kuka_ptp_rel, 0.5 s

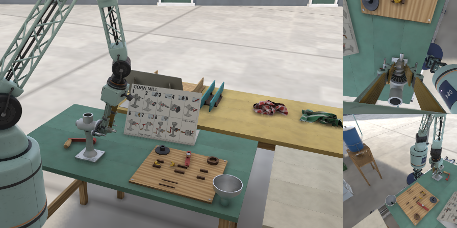R joints 33 32 136 32 23 26, 470 -204 182, 0 25 -97, -100 0 0, 40. Torso joints 219. Base. Camera -891 -975 1010, 86 28 -43, 33 -94 5

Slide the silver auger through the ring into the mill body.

PTP_REL {A1 -0.46, A2 0.02, A3 0.33, A4 0.54, A5 -0.54, A6 0.11}
GRIP(30.0)
